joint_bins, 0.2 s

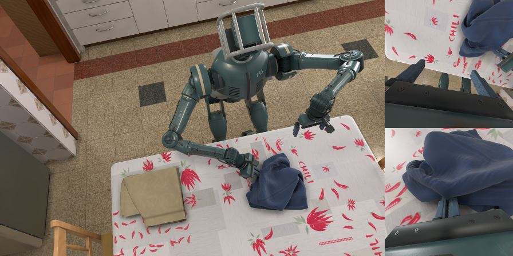R joints 61 41 -68 105 75 -55 172, 501 -44 29, 29 62 -73, 91 -41 1, 5. L joints 125 39 -102 96 117 -98 56, 441 176 240, 0 0 -100, 0 -100 0, 110. Torso joints 265. Base. Camera 997 -340 1404, -52 2 -85, 22 97 -11

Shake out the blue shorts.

129 135 131 134 133 125 127 0 128 128 128 128 128 128 128 255 128 128 128 128
